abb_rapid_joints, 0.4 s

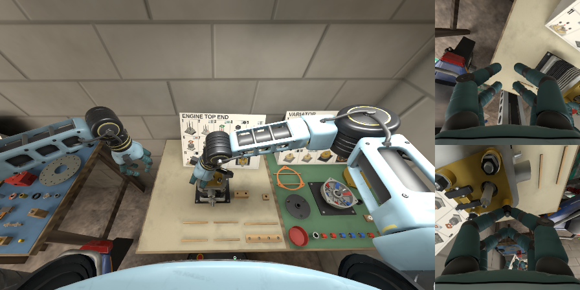R joints 87 19 -104 111 -105 58 110, 372 73 1021, 8 33 -94, -97 24 0, 6, tips 19 -11 129, 19 11 130, -19 4 128, -19 -5 128. L joints 81 74 -90 121 -96 84 -16, 398 286 1051, -1 0 -100, 43 -90 0, 19, tips 19 18 131, 19 -17 131, -19 -17 131, -19 17 131. Torso joints 833. Base. Head 0 52. Camera 130 2 1527, 62 0 -79, 0 -100 0
T_ROB_R: MoveAbsJ [87.4,18.9,-104.2,110.6,-104.6,57.7,109.6], vmax, fine, tool0;
T_ROB_R: g_MoveTo 5.9;
T_ROB_R: Set_thumb [18.6,-10.9,129.4];
T_ROB_R: Set_index [18.6,11.1,130.4];
T_ROB_R: Set_middle [-18.6,4.3,128.1];
T_ROB_R: Set_ring [-18.6,-5.0,127.8];
T_ROB_L: MoveAbsJ [81.4,73.6,-89.9,121.5,-96.2,84.5,-16.4], vmax, fine, tool0;
T_ROB_L: g_MoveTo 19.2;
T_ROB_L: Set_thumb [18.5,17.9,131.1];
T_ROB_L: Set_index [18.6,-17.5,130.8];
T_ROB_L: Set_middle [-18.6,-17.5,130.8];
T_ROB_L: Set_ring [-18.6,17.1,131.0];
Set_torso [833.3];
Set_base [0.0,0.0,0.0];
Set_head [-0.1,51.6];

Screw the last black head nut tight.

T_ROB_R: MoveAbsJ [87.5,19.1,-104.1,110.7,-104.4,57.8,109.5], vmax, fine, tool0;
T_ROB_R: g_MoveTo 12.8;
T_ROB_R: Set_thumb [18.5,-15.7,129.8];
T_ROB_R: Set_index [18.6,15.9,130.8];
T_ROB_R: Set_middle [-18.6,8.2,128.4];
T_ROB_R: Set_ring [-18.6,-9.6,128.1];
T_ROB_L: g_MoveTo 19.6;
T_ROB_L: Set_thumb [18.5,18.6,131.2];
T_ROB_L: Set_index [18.6,-17.8,130.7];
T_ROB_L: Set_middle [-18.6,-17.8,130.9];
T_ROB_L: Set_ring [-18.6,17.4,131.1];
Set_base [0.2,0.0,0.0];
